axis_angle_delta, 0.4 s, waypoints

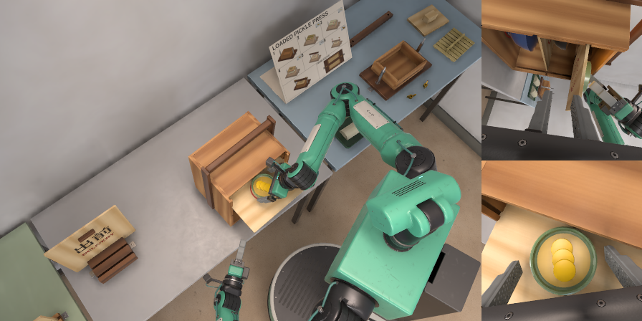R 461 -70 290, 51 12 -85, 23 -97 0, 110. L 425 140 212, 31 -95 -7, 1 -7 100, 26. Base. Camera 256 446 1765, 21 -34 -92, -85 -53 1

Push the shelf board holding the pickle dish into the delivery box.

right position: -2.1 3.1 6.4; rotation: 0.32 0.90 0.29 12.1
left position: 1.5 2.0 -3.2; rotation: 0.82 0.14 0.55 3.9
base: 0.0 -0.1 0.0
